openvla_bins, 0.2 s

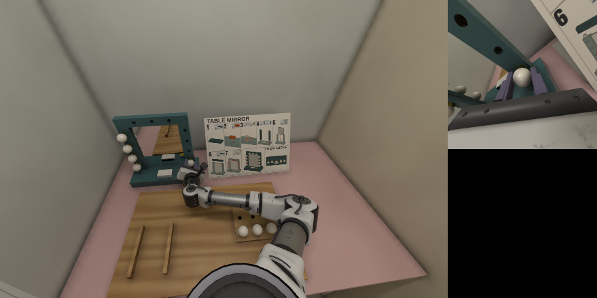R -162 68 798, -21 -47 86, 86 33 39, 34. Base. Head 15 42. Camera 671, 0 -74 -67

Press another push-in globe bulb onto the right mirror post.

128 132 124 128 128 128 55 128 128 128 128 128
